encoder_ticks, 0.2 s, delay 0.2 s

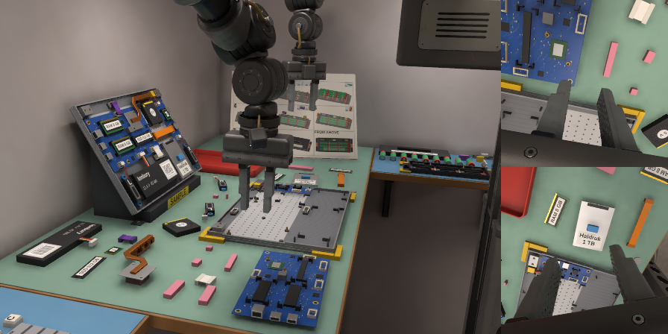R joints 100 49 -117 131 -71 -7 44, 388 -317 1025, 0 0 -100, -82 -58 0, 51. L joints 88 30 -126 132 -62 -26 101, 336 228 936, 1 0 -100, 100 7 1, 28. Torso joints 872. Base. Camera 95 987 1222, 30 -91 -27, -95 -32 3
3187,2610,717,3538,1239,1965,2543,51,3049,2386,612,3552,1346,1755,3192,28,872,0,0,2048

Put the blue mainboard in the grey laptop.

3188,2610,717,3540,1238,1967,2544,51,2901,2533,624,3595,1328,1597,3096,28,871,0,0,2048
